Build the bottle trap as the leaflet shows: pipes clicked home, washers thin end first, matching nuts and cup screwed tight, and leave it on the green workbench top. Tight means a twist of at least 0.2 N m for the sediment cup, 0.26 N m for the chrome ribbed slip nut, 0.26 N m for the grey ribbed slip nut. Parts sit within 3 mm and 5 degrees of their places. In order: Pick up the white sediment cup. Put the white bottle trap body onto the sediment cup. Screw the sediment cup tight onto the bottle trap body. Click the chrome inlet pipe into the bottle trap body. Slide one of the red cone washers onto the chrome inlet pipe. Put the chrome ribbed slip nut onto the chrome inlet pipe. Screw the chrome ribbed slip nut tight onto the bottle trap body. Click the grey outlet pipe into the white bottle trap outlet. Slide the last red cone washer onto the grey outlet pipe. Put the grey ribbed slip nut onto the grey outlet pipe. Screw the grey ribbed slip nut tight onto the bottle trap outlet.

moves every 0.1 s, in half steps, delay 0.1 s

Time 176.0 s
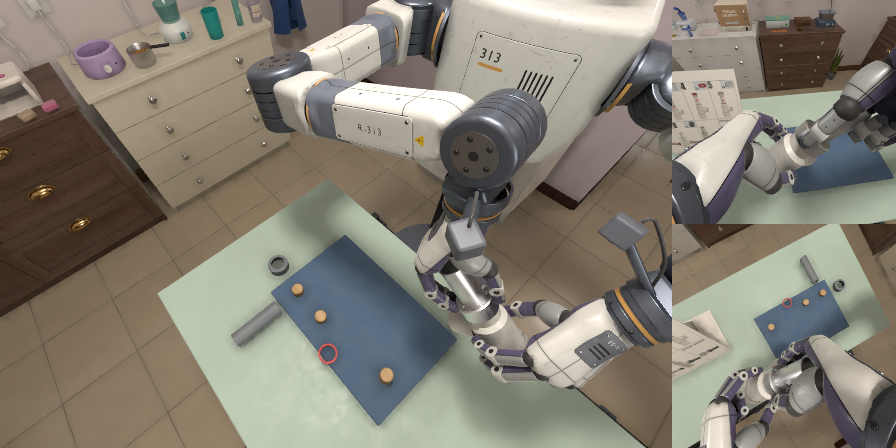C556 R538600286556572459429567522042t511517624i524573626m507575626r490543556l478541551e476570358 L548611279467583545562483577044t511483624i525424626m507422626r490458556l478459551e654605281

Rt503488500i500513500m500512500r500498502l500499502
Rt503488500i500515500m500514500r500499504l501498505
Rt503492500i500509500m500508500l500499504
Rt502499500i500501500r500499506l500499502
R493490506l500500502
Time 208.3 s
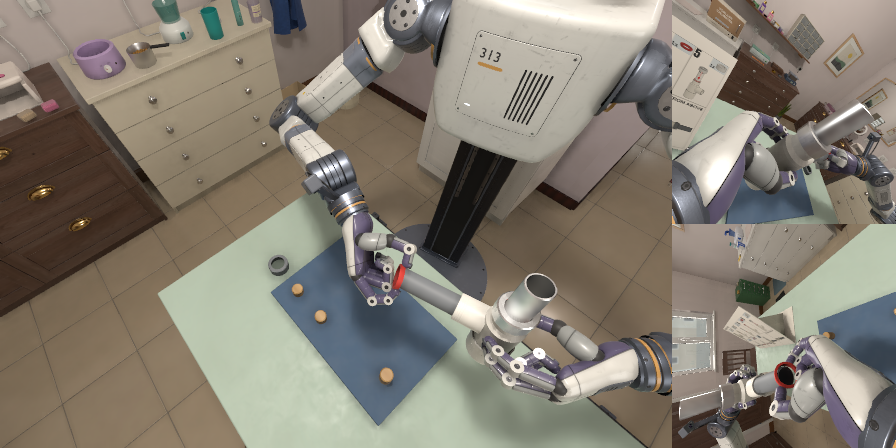C556 R521613298584495445461564434020t517523606i517571607m506545564r490542557l478541552e467629415 L550610278429523567567492574044t511484624i525426626m507424625r490458556l478459551e671622301

R502502500
R504502497
R507500494
R507500494
R507500494t501503500i500496499
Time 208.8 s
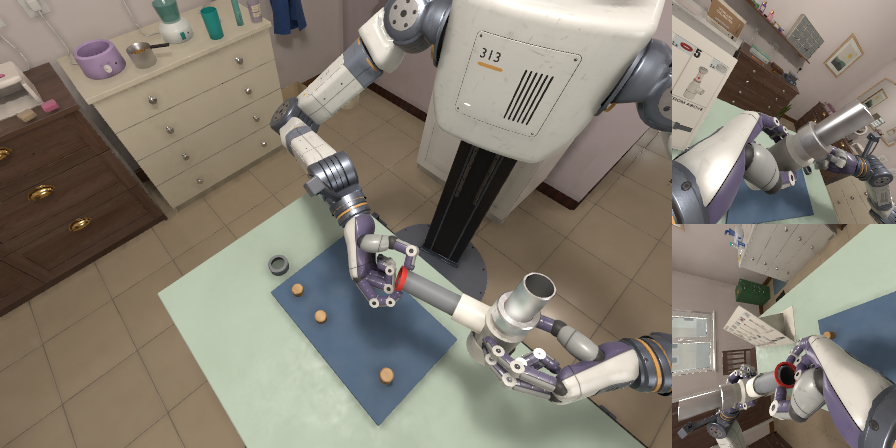C556 R522613297584495445461564434020t517523606i517571607m506545564r490542557l478541552e468629414 L550610278429523567567492574044t511484624i525426626m507424625r490458556l478459551e671622301

R509500494
hold
R507498496
Rt500503500i501496500
Rt500503500
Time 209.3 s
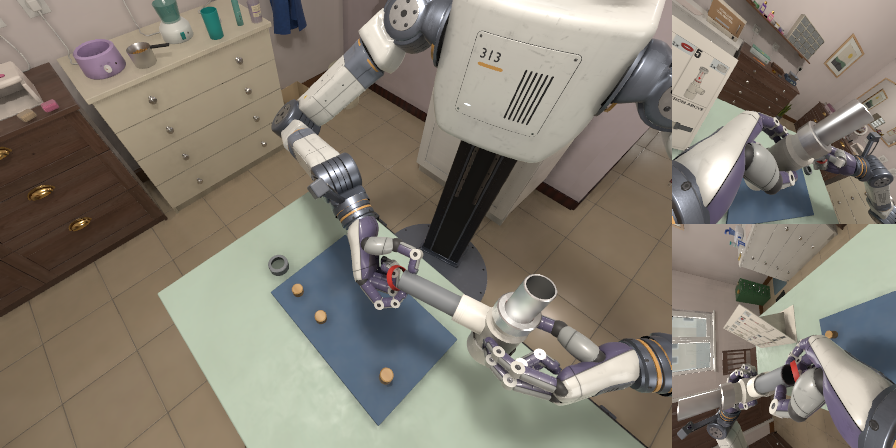C556 R523613296584495445461564434017t517524606i517568607m506545564r490542557l478541552e469630413 L550610278429523567567492574044t511484624i525426626m507424625r490458556l478459551e671622301

hold
Rt500504499i500497499
Ri500496499
Rt500503499i500497499
Rt500501500i500499500
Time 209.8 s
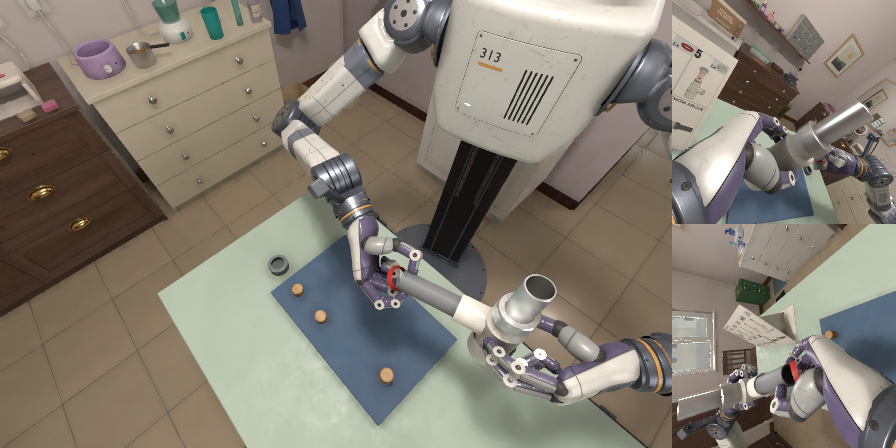C556 R523613296584495445461564434016t517525606i517568607m506545564r490542557l478541552e469630413 L550610278429523567567492574044t511485624i525426626m506424625r490458556l478459551e671622301

Rt500498500i500501500
Rt500496501i500503500 Lt506459487i497520495m499519494
Rt499494500i500505500
Rt499491501i499509500m500499505r500498503l500498502
Rt499494500i499506500m500499507r500497504l500498503
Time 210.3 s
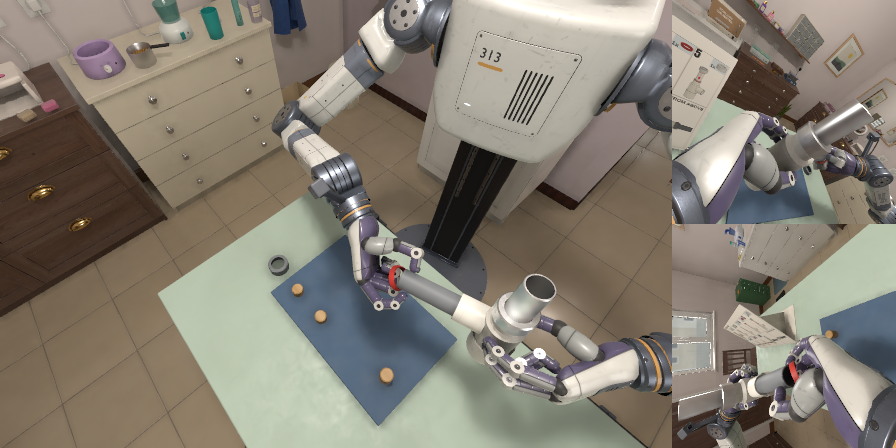C556 R523613296584495445461564434025t516519606i517573608m506544565r490542558l478541553e469630413 L550610278429523567567492574044t510484624i524426626m506424625r490458556l478459551e671622301

Rt500497500m500499507r500499506l500499502
R498500502498502498500m500500503r500500505l501500502
R495500505491512488500t500501500m500500503
R491502506487524476500m500500504r500500502l500500502
R493502508480534465500r500500502l500500502
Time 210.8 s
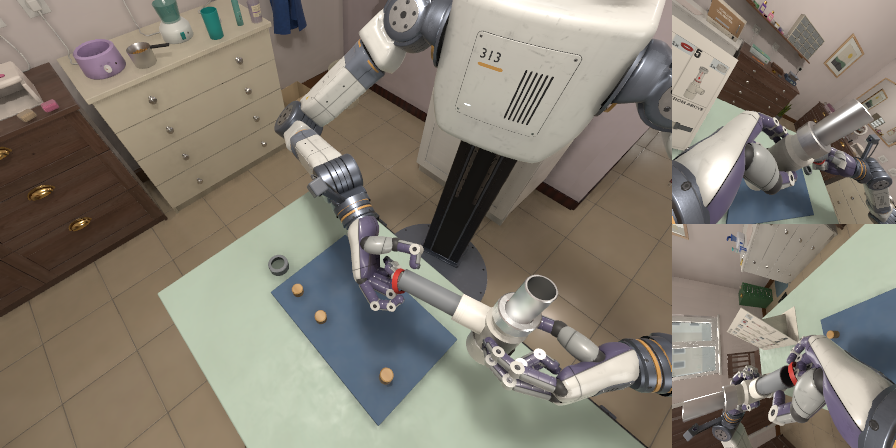C556 R522613297578486439461564434028t516517607i516577608m506543573r490540565l479540556e472635416 L550610278429523567567492574044t510484624i524426626m506424625r490458556l478459551e671622301

R497502507475540458500t501505500i501495500l500500503
R499504506472546453500t501506500
R500502502472546453500i500495500
R502502500475542458500i500497500
R504502499478536464500
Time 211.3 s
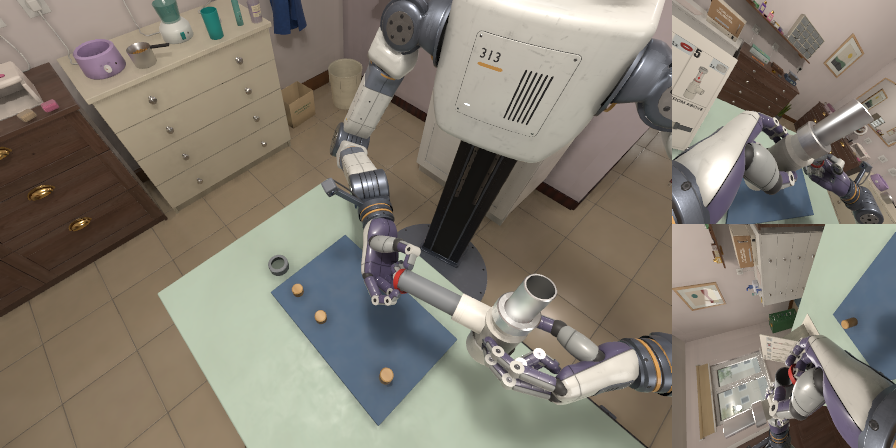C556 R520612297545451426461564434020t517522607i517571608m506543575r490540566l478539559e502655423 L550610278429523567567492574044t510484624i524426626m506424625r490458556l478459551e671622301

R505502497484526475500 L500500500
R507500494491516486500t499499499i500497499m500500499r500500499
R511498492496508493500t500502498i501495498m500500497r500500497l501500498
R514498491t500504498i501493497
R521498485500500498500t500501500i499502501m500500501r500500501l500500501
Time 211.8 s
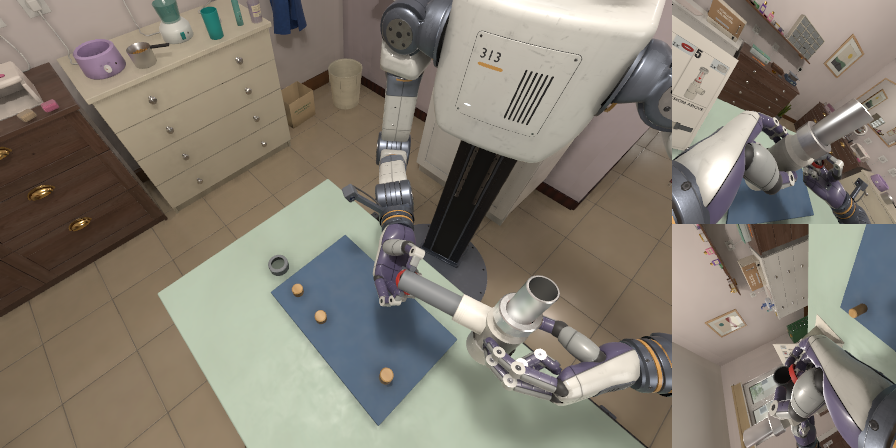C556 R521611296524438425460564434017t517523605i518567606m506543572r490540564l479540558e535661421 L550610278429523567567492574044t510484624i524426626m506424625r490458556l478459551e671622301

R529498482i499504502e519500484 Lt506459487m500519494
R532498479t499500501i499505502e514500481
R530498479e508500482
R530498479i500501500e508498482
R531498481i500499500e508498482
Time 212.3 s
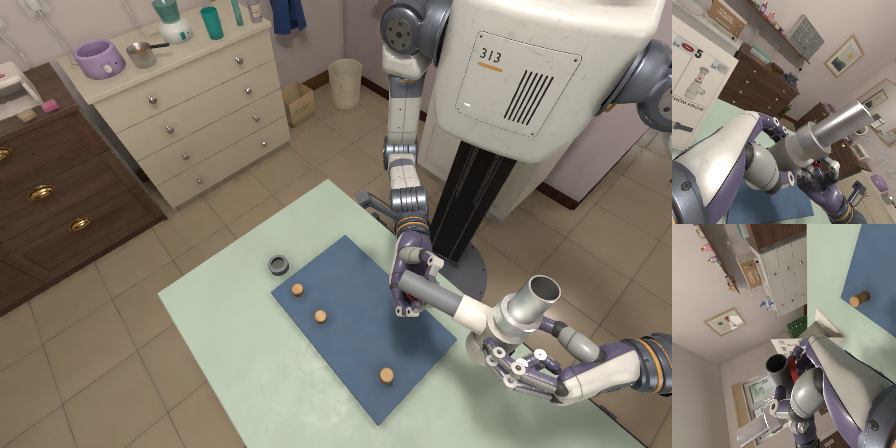C556 R528611292524438426461564434019t517523606i517572608m506543574r490540566l478539560e538661417 L550610278429523566567492574044t510484624i524426626m507424625r490458556l478459551e671622301

R531498481e506498482
R527498482e506498482
R521498485e503498487
R514500491t500501500e500500492
R507500494e495500495
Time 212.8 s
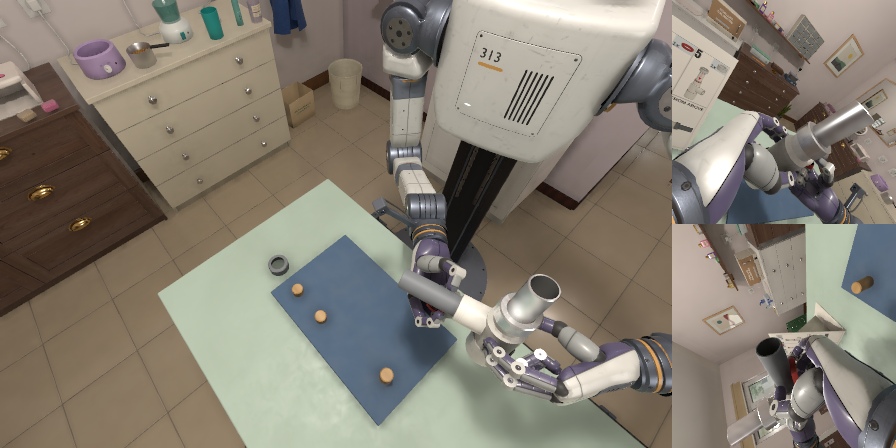C556 R535611288523438425461564434019t517523607i517571608m506543574r490540566l478539560e540660413 L550610278429523567567492574044t509484624i524426626m507424625r490458556l478459551e671622301

R504500497e493500497
Re494500499
Rt500502500
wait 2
Rt500498500i500502500m500500501 L498498500
L498496500
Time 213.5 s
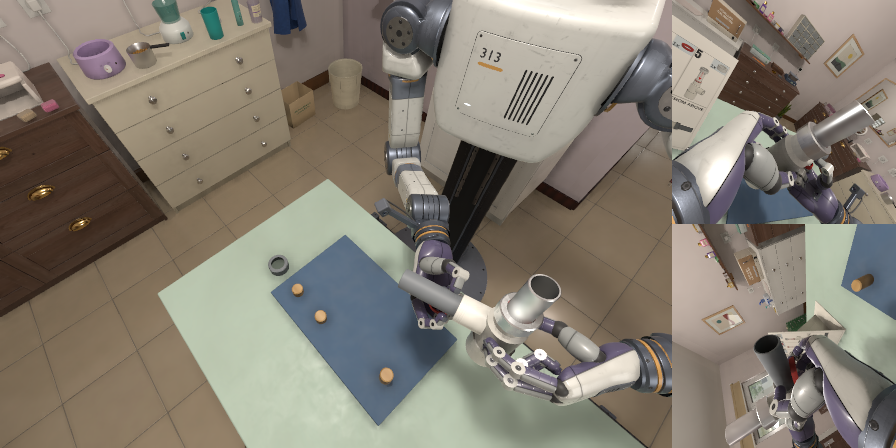C556 R535611287524438425461564434019t517523607i517571608m506543574r490540566l478539560e539660413 L550610278429523567567492574044t509484624i524426626m507424625r490458556l478459551e671622301

L498496498
Rt500499500 L498494498
L497494496
Rm500500499 L497492495
L494488491t509459487i497520494
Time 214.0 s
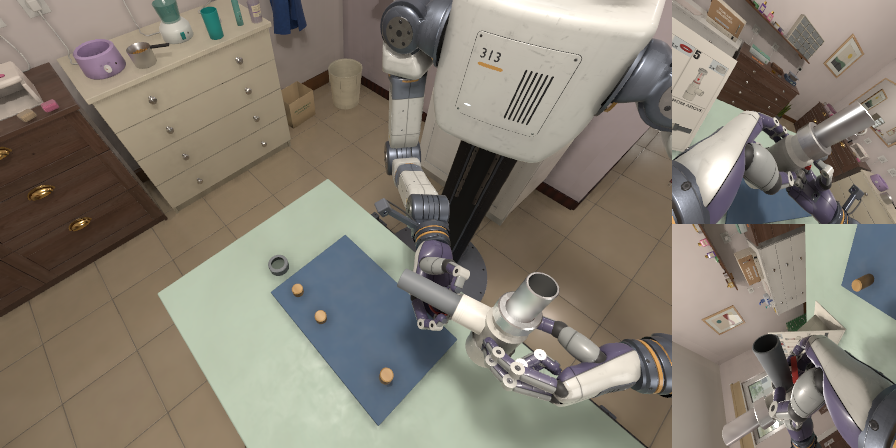C556 R535611287524438425461564434022t517521607i517572608m506543575r490540566l478539560e539660413 L549609278429523567567492574044t509484624i524426626m507424625r490458556l478459551e670622300

L491480488
L488472482
L491470477
L511478475502500500500
L534488477504500501500
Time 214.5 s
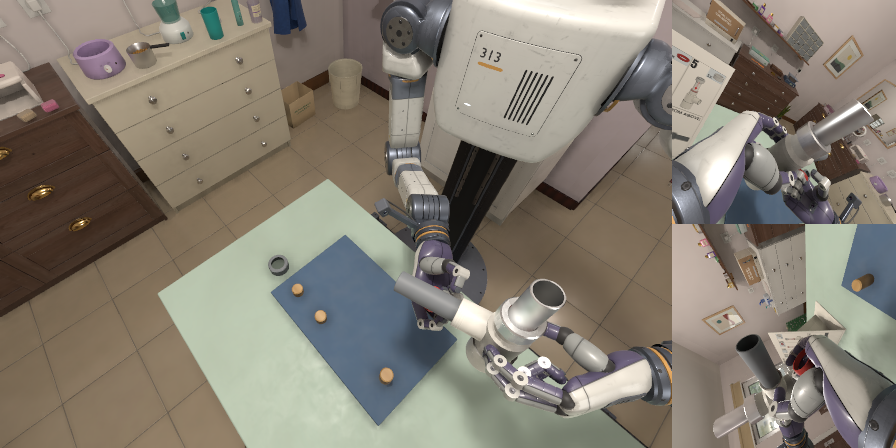C556 R535611287524438425461564434022t517521607i517572608m506543574r490540566l478539560e539660413 L547603273429523567567492574044t510484624i523426625m507424625r490458556l478459551e666620296

L549498480504500501500
L550504485504502501500
L546506486504502501500
L540504485504502501500
L534504489504500501500
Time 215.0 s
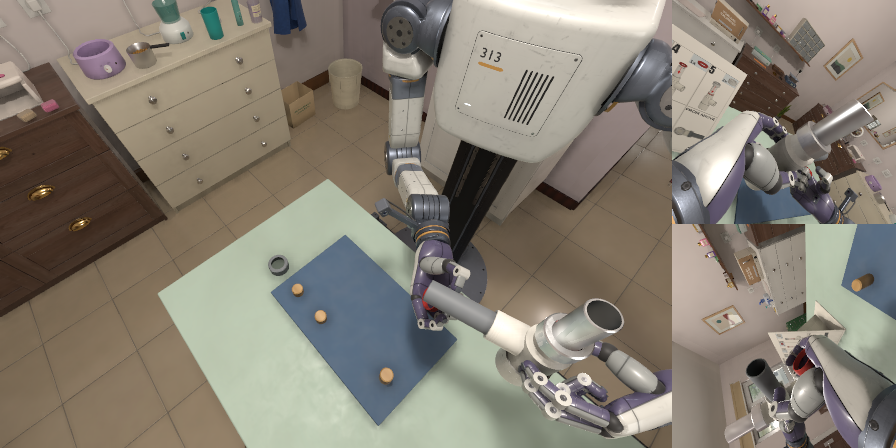C556 R535611287524438425461564434022t517521607i517572608m506543574r490540566l478539560e538660413 L558603269430520568568490573044t510484624i523426625m507424625r490458556l478459551e672619300

L531502491504500501500
L525502493
L519502494502502500500
L511502496
hold
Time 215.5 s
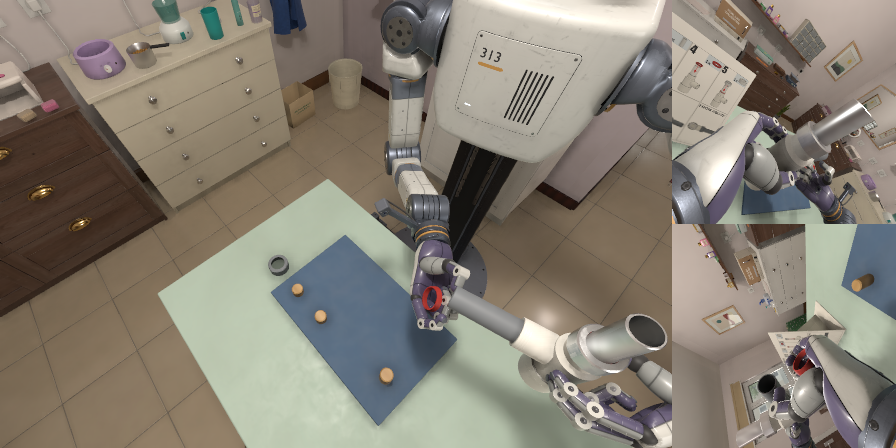C556 R535611287524438425461564434022t517521607i517572608m506543574r490540566l478539560e538660413 L565604267430518569568488572044t510484624i523426625m507424625r490458556l478459551e675619302

L502500500
hold
hold
hold
R497510507e490502510 L500498500
R491524514e485502524
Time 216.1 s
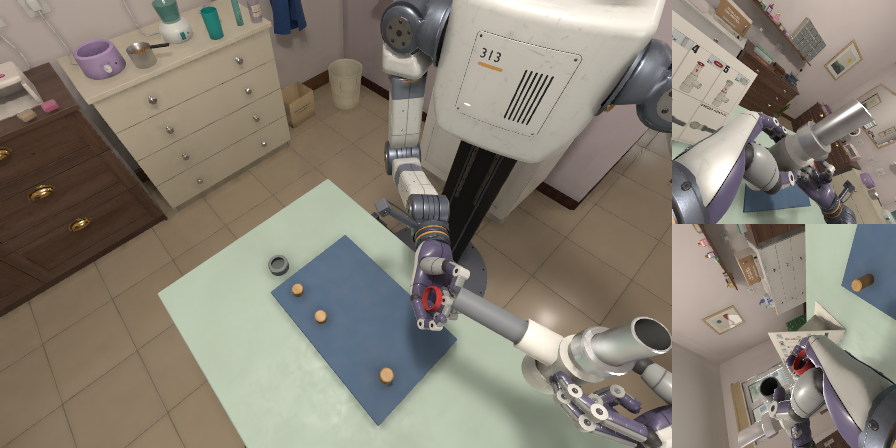C556 R535611287524438425461564434022t517521607i517572608m506543574r490540566l478539560e539660413 L566604266430518569568488572044t510484624i523426625m507424625r490458556l478459551e676619303

R485538524e489502537
R479546529504500501500e495502544
R472554532513500505500e486502548 Lt506459487
R467560536522500508500e466500550
R457568540531500510500e448496554
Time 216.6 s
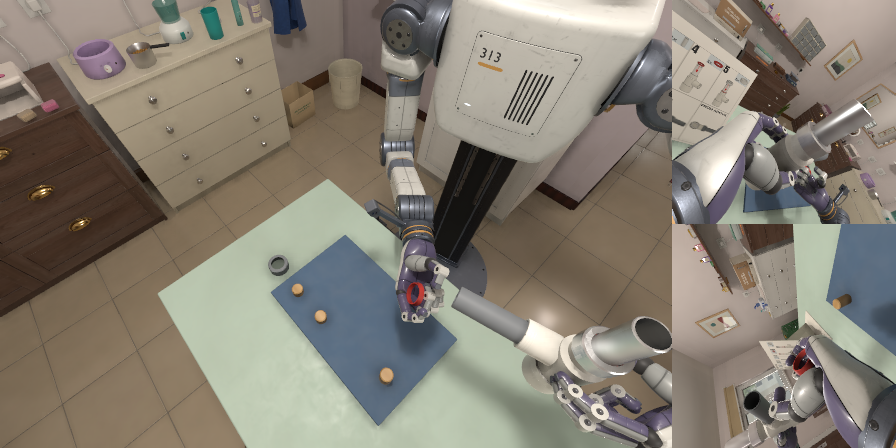C556 R530622293525443422460567438022t517521607i517572608m506543574r490540566l478539560e536661422 L566604266430518569568488572044t510484624i523426625m507424625r490458556l478459551e675619302

R454572544535500511500e438492554
R452574545537500513500
R452572543539502512500e460490545
R455568540539502512500e469490535
R462564534539500512500e467490525
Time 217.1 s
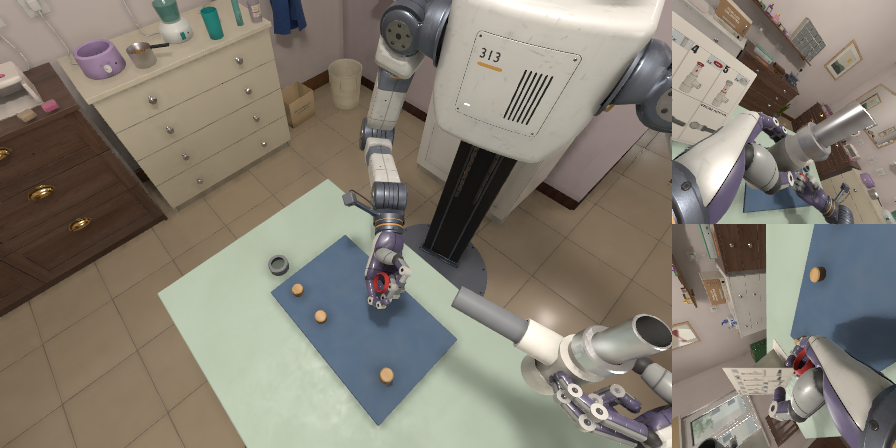C556 R519641304529473408452579461022t517521607i517572608m506543574r490540566l478539560e522659435 L566604266430518569568488572044t509484624i523426625m507424625r490458556l478459551e676619302

R473556526537500513500e467492509
R483546518539500510500
R488540513539500512500
R490536510539500512500 Lt509459487i498519495
R490536510537500513500
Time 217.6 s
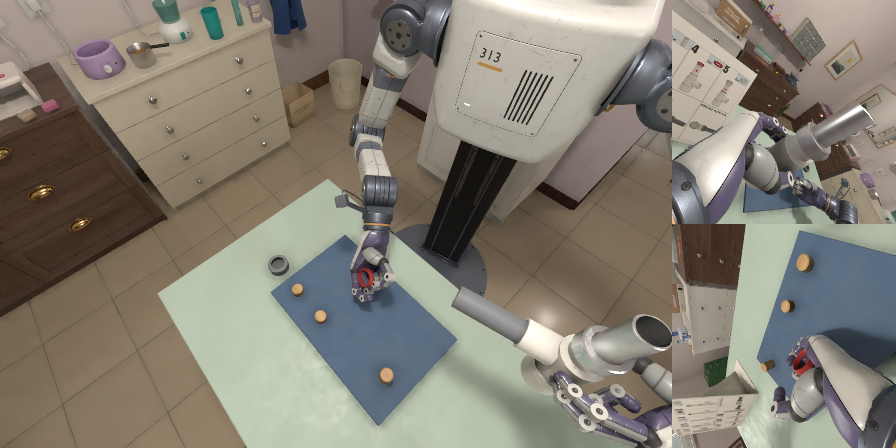C556 R513656309530508405443582489022t517521607i517572608m506543574r490540566l478539560e515657436 L566604266430518569568488572044t509484624i523426625m507424625r490458556l478459551e676619302

R492534510538498515500
R493532508537496519500
R495528503535496521500e477498458
R496526503533496522500e478496455
R496524503534494524500
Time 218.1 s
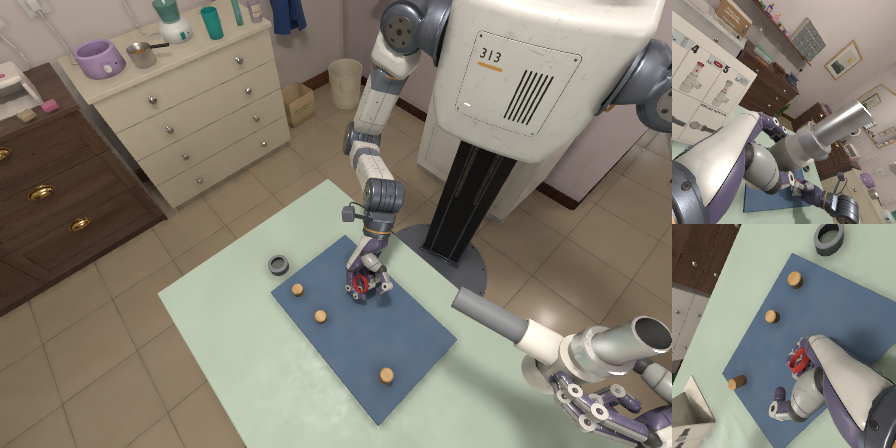C556 R511665311528541413431572512022t517521607i517572608m506543574r490540566l478539560e511657428 L566604266430518569568488572044t510484624i523426625m507424625r490458556l478459551e676619302

R496522503530490524500
R496518501526486527500
R498514498520482528500
R500512498518478529500
R500512500516476529500e468488484
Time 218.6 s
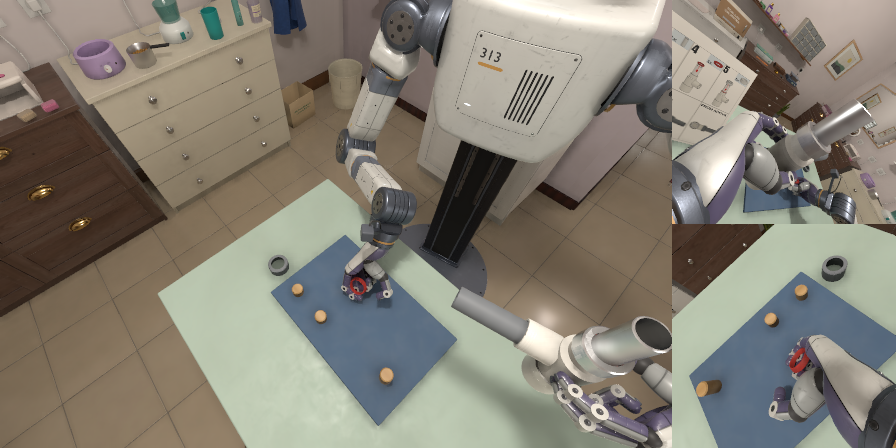C556 R510671312524565428415550517022t517521607i517572608m506543574r490540566l478539560e506656419 L566604266430518569568488572044t510484624i523426625m507424625r490458556l478459551e676619302

R498510500516476529500e468488484
R498510500516476529500e472488483
R500510498516476529500e476488485
R502510498516476527500e474488485
R502508498516472525500
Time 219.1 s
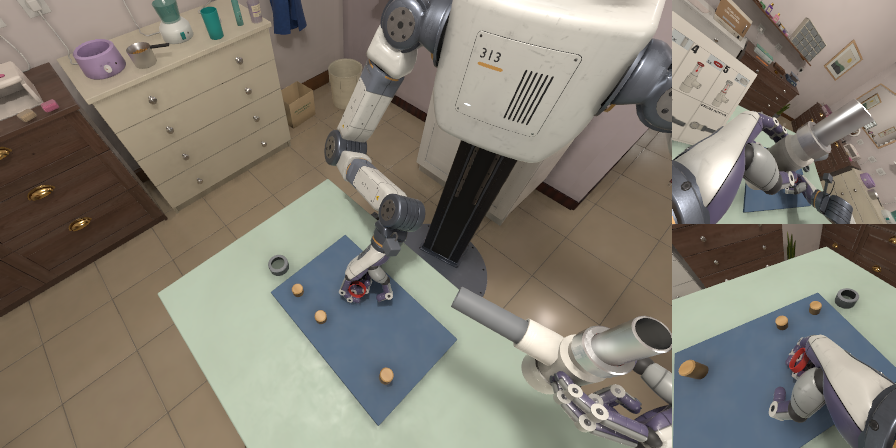C556 R510674313519580443403525503022t517521607i517572608m506543574r490540566l478539560e499653415 L566604266430518569568488572044t510484624i523426625m507424625r490458556l478459551e675619302

R500504498517470521500
R500502498516470519500
R500502498516470519500
R500502498516470519500
R500502498516472517500
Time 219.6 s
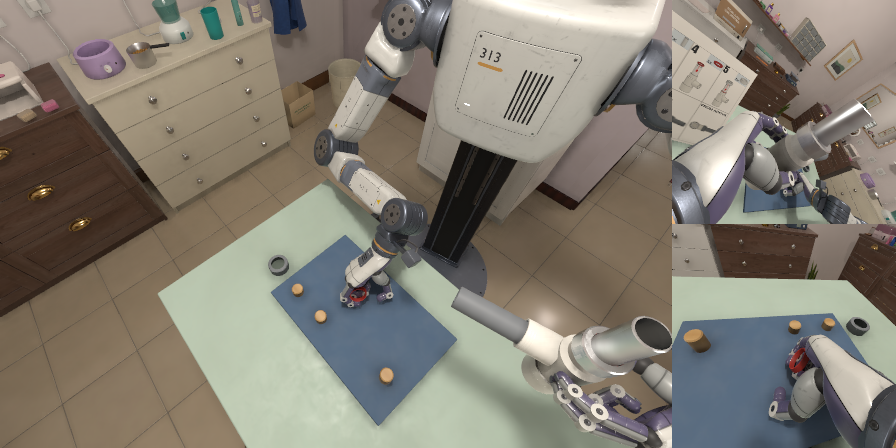C556 R510675313515590460402508480022t517521607i517572608m506543574r490540566l478539560e493650411 L566604266430518569568488572044t510484624i523426625m507424625r490458556l478459551e676619302

R500502500515474515500
R502502500513476516500
R502502498511480514500e481484486
R502502498511482512500
R500500498508484509500
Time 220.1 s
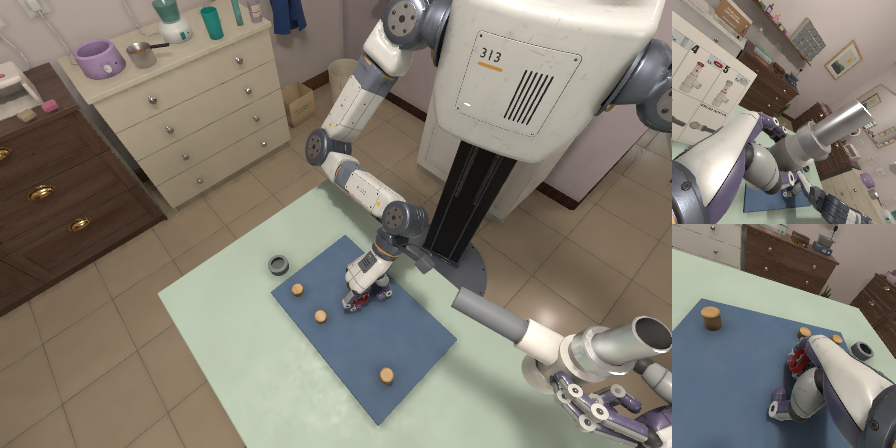C556 R510676313510596473408498461022t517521607i517572608m506543574r490540566l478539560e488646408 L566604266430518569568488572044t510484624i523426625m507424625r490458556l478459551e676619302

R500500500508486507500
R500500500506490507500
R500500500505492505500
R502500500503494504500
R500500500
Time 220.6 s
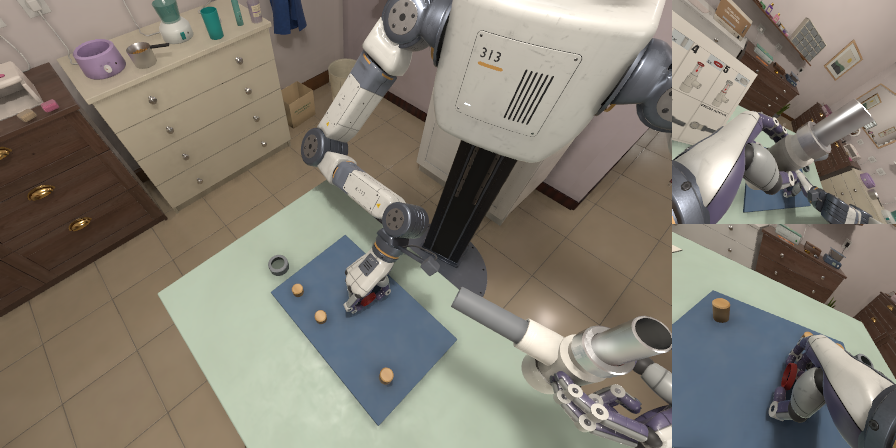C556 R510676313506598480413496451022t517521607i517572608m506543574r490540566l478539560e485644406 L566604266430518569568488572044t510484624i523426625m507424625r490458556l478459551e675619302

hold
hold
hold
Rt499493501i499507501
hold
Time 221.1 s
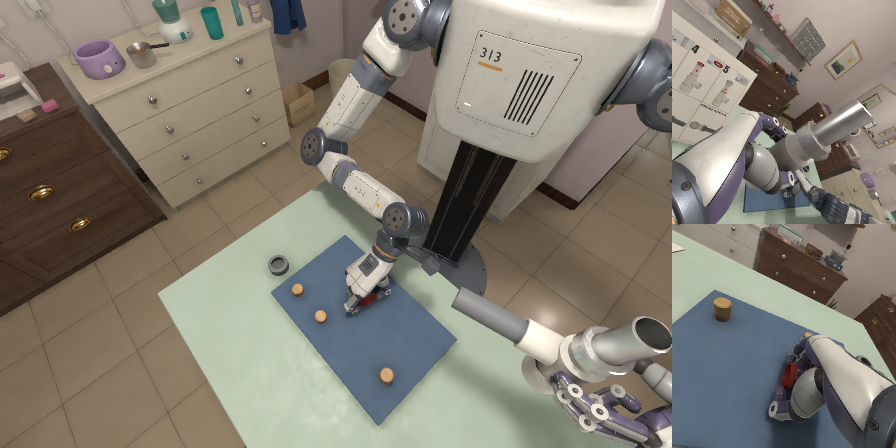C556 R510676313506598480413495451024t517520607i517574608m506543574r490540566l478539560e485644406 L566604266430518569568488572044t510484624i523426625m507424625r490458556l478459551e675619302

hold
Rt499498501
R502500500502500500500 Lt507459487
R503500495504500501500
R504498491507500503500
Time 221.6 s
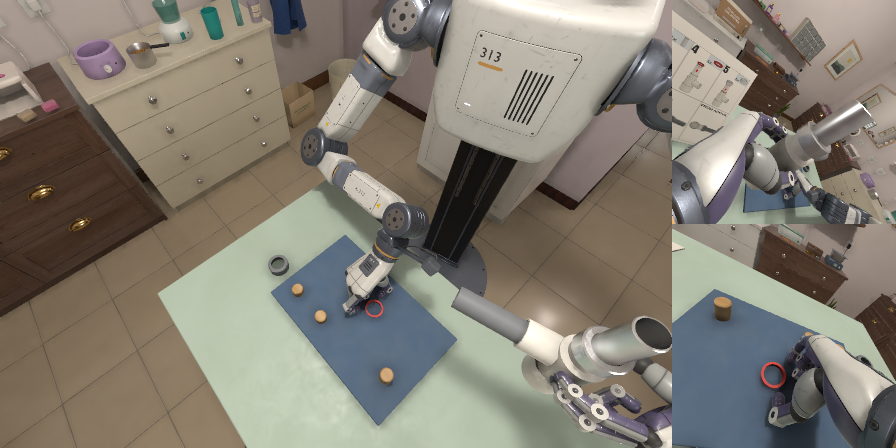C556 R510676313506598481413496451032t515514609i516579609m506543574r490540566l478539560e485644405 L566604266430518569568488572044t510484624i523426625m507424625r490458556l478459551e675619302

R506498489509500504500
R507498486511500504500
R507498486513500503500
R507498486515500503500
R507498486515500505500
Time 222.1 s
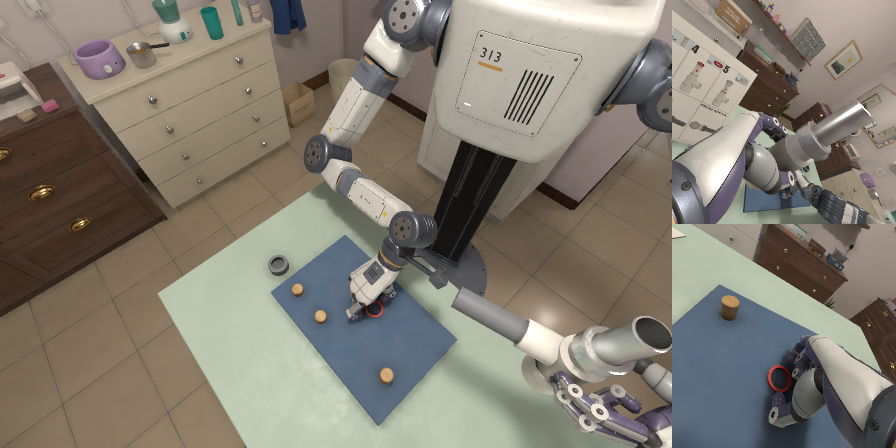C556 R511676310503600491413498450032t515514609i516579609m506543574r490540566l478539560e488643397 L566604266430518569568488572044t510484624i523426625m507424625r490458556l478459551e675619302

R507498486513500505500
R508498488511500504500
R505498493
R504498497504500501500
hold
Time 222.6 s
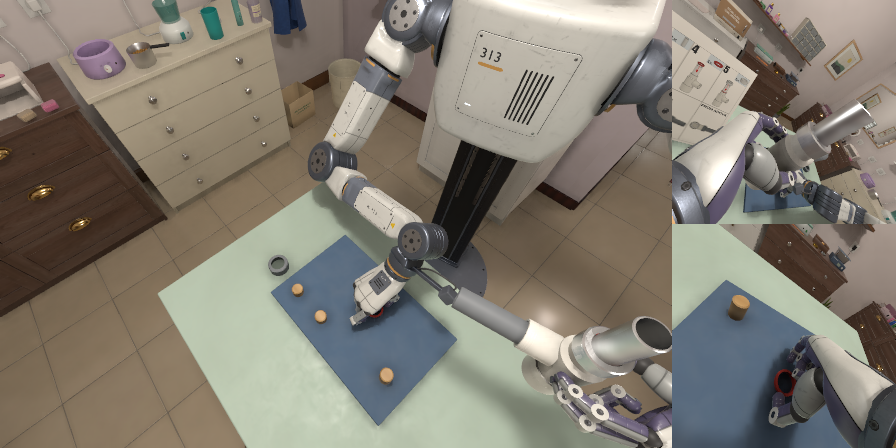C556 R513676308500600499413500450032t515514609i516579609m506543574r490540566l478539560e491643391 L566604266430518569568488572044t510484624i523426625m507424625r490458556l478459551e675619302

R500500498
hold
hold
hold
R499500506
R498500511
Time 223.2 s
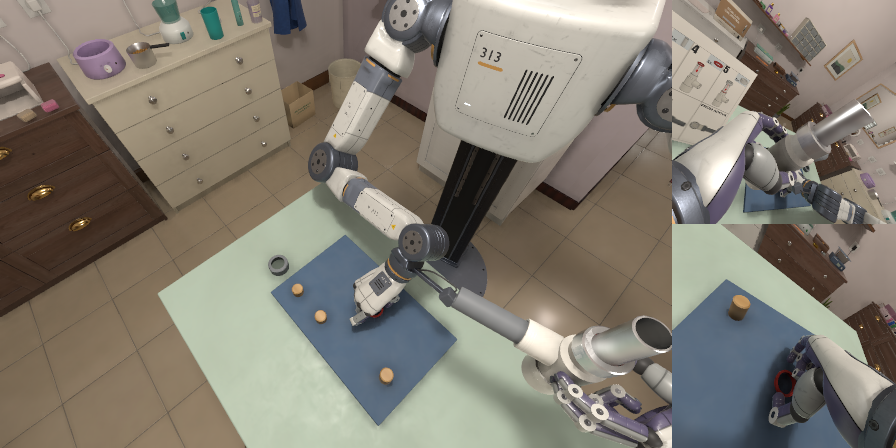C556 R513676308500600500413500450032t515514609i516579609m506543574r490540566l478539560e491642390 L566604266430518569568488572044t510484624i523426625m507424625r490458556l478459551e675619302

R499502513
R498502511
R500506508
R499508504
R500510502
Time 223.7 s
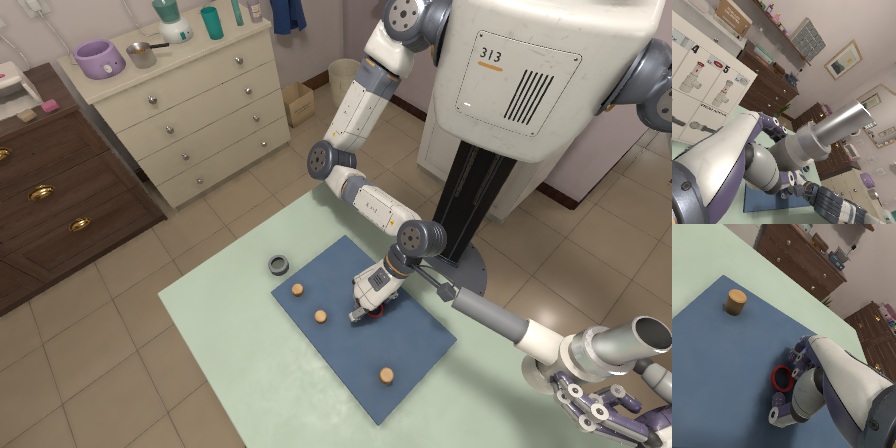C556 R512677310500600500413500450032t515514609i516579609m506543574r490540566l478539560e490643393 L566604266430518569568488572044t510484624i523426625m507424625r490458556l478459551e675619302

R500510500
hold
R500506500
hold
Rt501500500
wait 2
R500504500
hold
R500502500t501505499i500495499
hold
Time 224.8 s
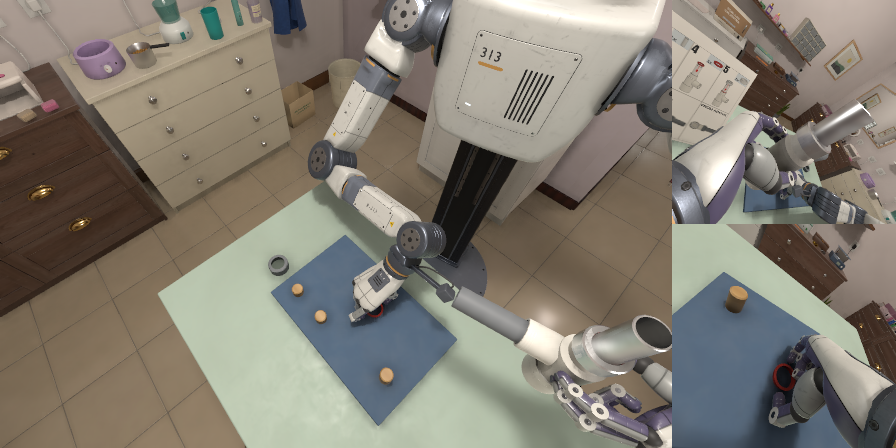C556 R512678310500600500413500450032t515514608i516580609m506543574r490540566l478539560e490643393 L566604266430518569568488572044t510484624i523426625m507424625r490458556l478459551e675619302

Ri501495499
Rt501503499i501495500
Rt501504499i501495500
R500502500i500495500
Rt500499500i500499500
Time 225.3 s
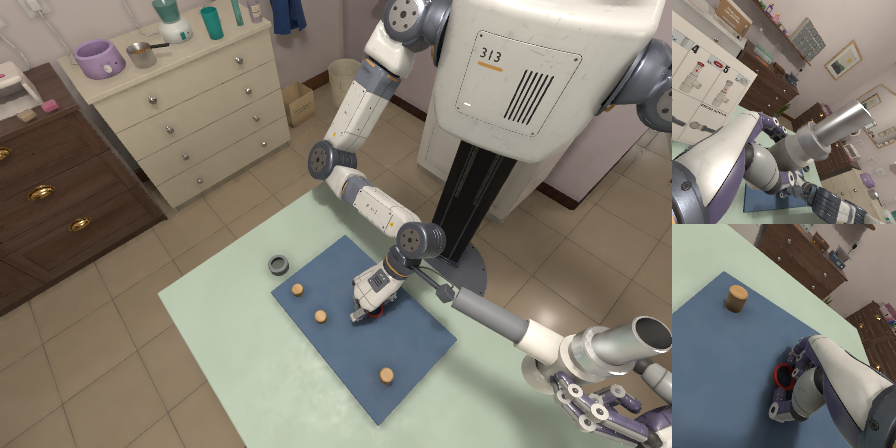C556 R512678310500600500413500450023t517520607i517573608m506543574r490540566l478539560e490643393 L566604266430518569568488572044t510484624i523426625m507424625r490458556l478459551e675619302

Rt499501500i500497499m500500498r500500498l501500498
R500504500t499502499m500500497r500500497
Rt500504499i501496499m500500497l501500497
Rt501504499i501495499m500500497r500500497
Rm500500497r500500497l500500498
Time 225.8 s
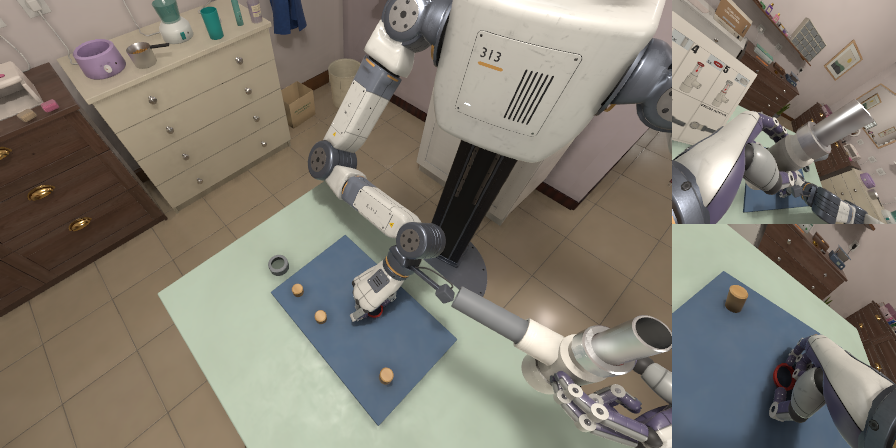C556 R512678310500600500413500450022t516521606i517572607m506544571r490540564l479540557e491643393 L566604266430518569568488572044t510484624i523426625m507424625r490458556l478459551e675619302

Rm500500497r500500497l500500498
Rt500503499m500500497r500500497l500500498
hold
Rm500500497r500501498l500501498 L500500500
hold
R502500500
R502498500m500501499r500501499l500501499
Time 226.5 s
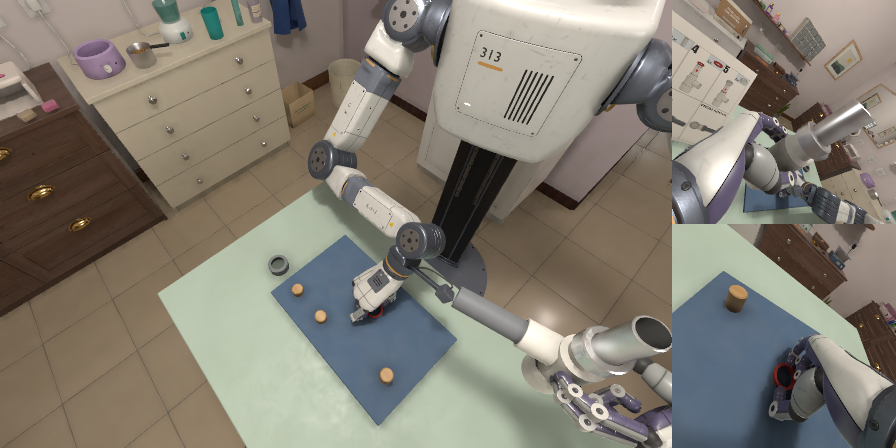C556 R512678310500600500413500451021t517521606i517572607m506544565r490541559l478540553e490643393 L566604266430518569568488572044t510484624i523426625m507424625r490458556l478459551e676619302

R502492500
R500484500
R500476500
R500466500500500498500
R498456500499500494500
